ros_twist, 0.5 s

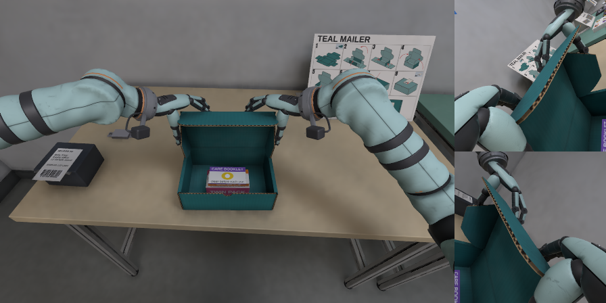R 526 -79 204, 12 35 -93, 66 67 34, 81, tips 11 -13 102, 17 89 104, 3 90 105. L 527 78 203, 12 -36 -93, -67 66 -34, 81, tips 11 13 102, 18 -89 104, 3 -89 105. Base. Head 0 40. Camera 137 1 530, 69 0 -73, 0 -100 0

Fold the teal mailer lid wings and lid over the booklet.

right_twist: {linear: {x: -0.074, y: 0.000, z: -0.048}, angular: {x: 0.00, y: -0.51, z: 0.00}}
right_gripper: {position: 0.081}
right_thumb: {thumb_x: 0.003, thumb_y: 0.008, thumb_z: 0.003}
right_index: {index_x: 0.000, index_y: 0.000, index_z: 0.000}
right_middle: {middle_x: 0.000, middle_y: 0.000, middle_z: 0.000}
left_twist: {linear: {x: -0.077, y: -0.003, z: -0.049}, angular: {x: 0.00, y: -0.51, z: 0.01}}
left_gripper: {position: 0.073}
left_thumb: {thumb_x: 0.002, thumb_y: -0.003, thumb_z: 0.000}
left_index: {index_x: 0.000, index_y: 0.000, index_z: 0.000}
left_middle: {middle_x: 0.000, middle_y: 0.000, middle_z: 0.000}
cmd_vel: {linear: {x: 0.000, y: 0.000}, angular: {z: 0.000}}
head: {pan: 0.00, tilt: 0.00}
